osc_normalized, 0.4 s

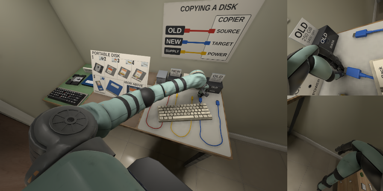R 299 -480 171, 0 0 -100, 100 0 0, 81, tips 13 -10 103, 18 89 104, 3 90 105. L 675 73 12, 0 0 -100, -95 33 0, 12, tips 12 -26 104, 20 -50 106, 6 -50 106. Base. Head 39 43. Camera 128 50 550, 46 46 -76, 63 -77 -9

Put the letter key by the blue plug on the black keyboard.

[0.000, 0.000, 0.000, 0.000, 0.000, 0.000, -1.00, 0.000, 0.000, 0.000, 0.000, 0.000, 0.000, 0.000, 0.000, 0.000, -0.001, 0.001, 0.024, 0.000, 0.000, 0.000, 1.00, 0.000, 0.000, 0.000, 0.000, 0.000, 0.000, 0.000, 0.000, 0.000, 0.000, 0.000, 0.000, 0.000, 0.000]
